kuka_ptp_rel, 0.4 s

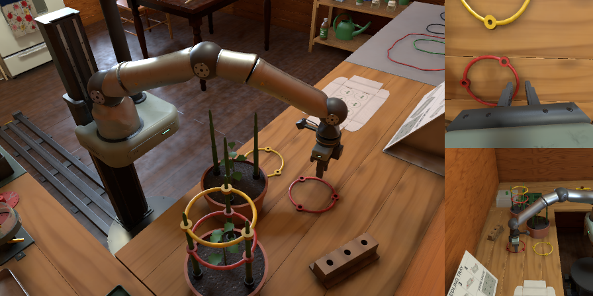R joints -23 64 4 52 -4 64 20, 676 287 44, 0 0 -100, -11 99 0, 26. Torso joints 491. Base. Camera 974 -441 815, -53 53 -66, 75 66 -7

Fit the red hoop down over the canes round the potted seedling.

PTP_REL {A1 0.03, A2 2.38, A3 -0.10, A4 -0.77, A5 -0.04, A6 -1.63, A7 -0.09}
